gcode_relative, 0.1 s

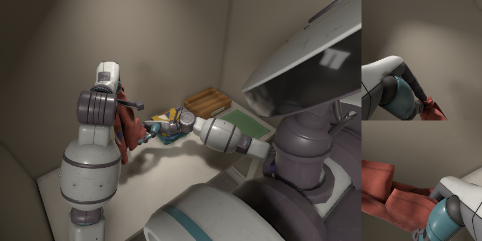R 647 19 974, -28 96 4, 93 28 -23, 15, tips 21 32 153, 23 81 155, 9 54 93. L 651 46 1270, 59 -31 -75, -66 34 -67, 0, tips 12 -53 150, 26 -66 154, 9 -56 78. Base. Camera 1 269 1701, 58 -45 -68, -62 -78 -2

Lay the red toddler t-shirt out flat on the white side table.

T1 G91 G1 X0.0 Y0.0 Z0.0 A0.0 B0.0 C0.0 S8.9
T1 M100 (thumb) 0.0 1.2 0.0
T1 M100 (index) 0.3 -1.5 0.0
